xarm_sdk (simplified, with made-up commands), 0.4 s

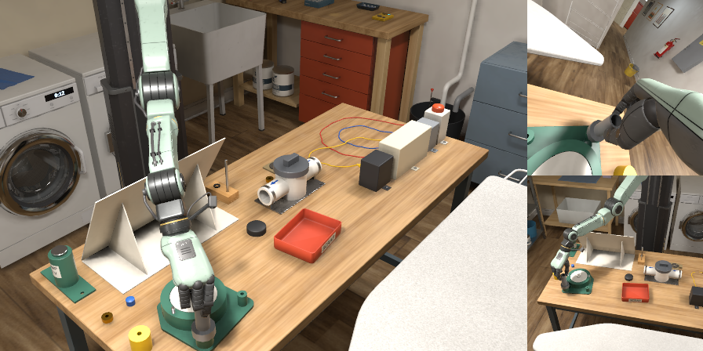R 809 -226 980, 1 -2 -100, 99 -12 1, 17, tips 21 31 149, 20 79 150, 8 54 84, -13 50 75. Base. Camera 1599 -527 1819, -73 43 -53, 51 86 -1
arm.set_servo_cartesian([809.3, -226.1, 980.4, 179.3, 0.8, 83.4])
arm.set_gripper_position(123)
arm.move_thumb(20.5, 31.0, 148.7)
arm.move_index(20.2, 79.3, 150.4)
arm.move_middle(8.1, 54.3, 83.9)
arm.move_ring(-13.4, 50.1, 74.7)
base.move(0.0, 0.0, 0.0)

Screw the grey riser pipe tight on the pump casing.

arm.set_servo_cartesian([809.3, -225.6, 980.6, 179.3, 0.8, 83.3])
arm.set_gripper_position(101)
arm.move_thumb(3.1, 35.0, 147.8)
arm.move_index(37.6, 75.6, 149.6)
arm.move_middle(8.1, 54.2, 83.1)
arm.move_ring(-13.3, 50.1, 74.8)
base.move(0.1, 0.0, 0.0)
